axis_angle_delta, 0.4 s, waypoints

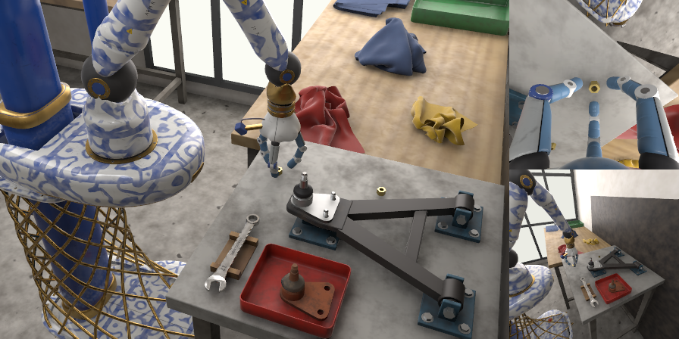R 391 131 27, -1 0 -100, -7 100 1, 43, tips 0 -28 147, 26 15 147, -26 15 147. Base. Camera 692 -812 801, -28 73 -62, 93 36 0

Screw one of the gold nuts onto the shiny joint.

position: -0.1 0.0 -0.9; rotation: 0.13 -0.60 -0.79 0.3; gripper: 2.5; thumb: 0.0 0.9 -0.1; index: -0.8 -0.5 -0.1; middle: 0.9 -0.5 -0.1
base: 0.0 0.0 0.0
